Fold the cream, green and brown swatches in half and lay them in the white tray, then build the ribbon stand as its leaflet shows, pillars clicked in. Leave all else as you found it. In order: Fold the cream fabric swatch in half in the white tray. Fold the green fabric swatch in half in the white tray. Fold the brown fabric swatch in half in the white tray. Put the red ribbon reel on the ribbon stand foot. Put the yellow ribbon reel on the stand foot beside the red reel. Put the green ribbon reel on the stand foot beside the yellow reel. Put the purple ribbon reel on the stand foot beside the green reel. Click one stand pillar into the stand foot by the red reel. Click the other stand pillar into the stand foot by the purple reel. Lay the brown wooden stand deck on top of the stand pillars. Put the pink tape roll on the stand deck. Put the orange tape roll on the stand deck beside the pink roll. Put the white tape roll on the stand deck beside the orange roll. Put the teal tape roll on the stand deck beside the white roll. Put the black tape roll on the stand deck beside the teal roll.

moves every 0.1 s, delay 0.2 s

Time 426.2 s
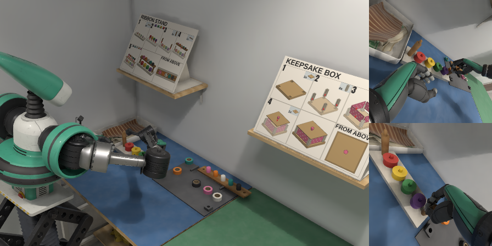C527 R466765672500600500537500593000t519540621i522550623m504560624r490543556l478541551e476703566 L409762685571524433439473425022t515472624i521434626m504434625r487434622l473432609e307756633

R503498495
R503496496t499523489i498488494m500482492
R503494496
R502493496e502493498
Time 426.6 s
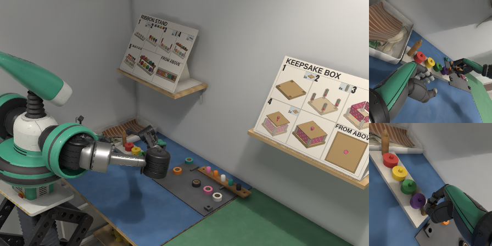C527 R466764672500600499537501593000t520541621i521550623m506560625r490543556l478541551e477703566 L409762685571524433439473425022t515472624i521434626m504434625r487434622l473432609e307756633

R503491496t500523489i501486495m497482492
R504491497i501486494
R504492497t500522489i498484493m498484492
Rt500519490i493485493m501483491
